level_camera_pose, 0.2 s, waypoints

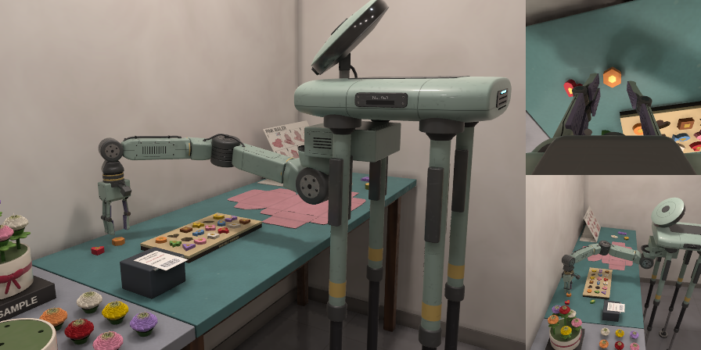R -469 471 1429, 0 100 0, 70 0 71, 45. Base. Camera 1331, 0 22 98, 100 2 0
R383618607500600500570500571045 B500500500

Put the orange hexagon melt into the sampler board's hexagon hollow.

R382620607499600500570500571045
